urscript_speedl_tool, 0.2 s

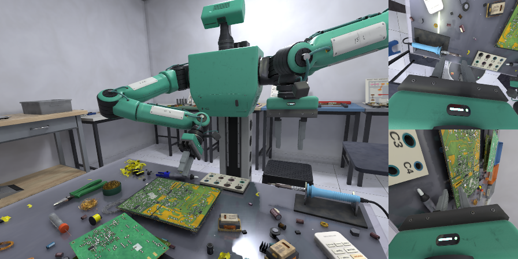R -52 279 629, -33 65 -68, -28 -76 -59, 26. L 240 157 491, 1 100 1, -90 0 43, 40. Base. Camera 333, -1 21 98, 100 5 0

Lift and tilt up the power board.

speedl(in_tool([0.012, 0.003, 0.110, 0.00, 0.02, -0.02]), a=5) # right
rq_move(196) # right
speedl(in_tool([0.000, 0.000, 0.000, 0.00, 0.00, 0.00]), a=5) # left
rq_move(162) # left
set_base([0.000, 0.000, 0.00])
